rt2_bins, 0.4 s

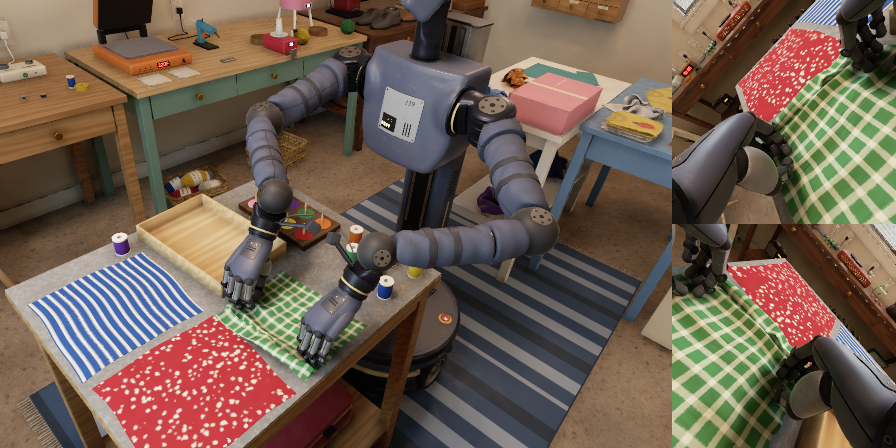R 671 85 793, 2 1 -100, 95 30 2, 10, tips 16 41 120, 21 63 124, 4 68 124, -12 67 122, -27 69 109. L 656 264 793, 2 0 -100, -99 13 -2, 7, tips 17 -43 119, 21 -62 123, 4 -68 124, -13 -68 122, -28 -70 110. Base. Camera 1101 669 1525, -61 -53 -59, -69 72 7

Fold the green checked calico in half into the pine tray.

0 126 127 128 128 128 128 255 128 128 129 128 126 128 128 125 127 128 123 128 128 125 128 125 128 128 127 126 128 255 128 127 128 128 132 128 128 132 128 128 132 128 129 133 127 128 128 128
